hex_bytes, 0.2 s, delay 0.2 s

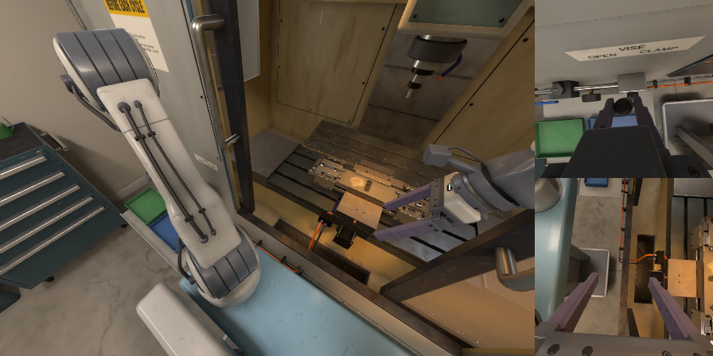R 254 335 198, -35 91 21, 59 4 81, 80. L -298 524 500, 17 94 30, 82 3 -57, 30. Camera 603, 0 72 69, 100 0 0

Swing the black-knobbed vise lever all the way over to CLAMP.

7FF8008008008008000007E58F08388597F081EB78
